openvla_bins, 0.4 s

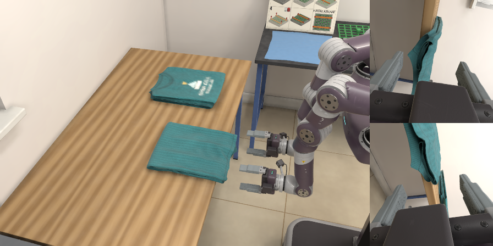R 277 83 1554, -95 -11 29, -11 -76 -64, 94. L 224 211 1403, -95 -10 29, -11 -77 -63, 94. Base. Camera 1090, -4 -76 -65

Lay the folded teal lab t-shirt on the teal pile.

123 130 132 132 121 136 255 124 131 133 132 121 136 255 128 128 128
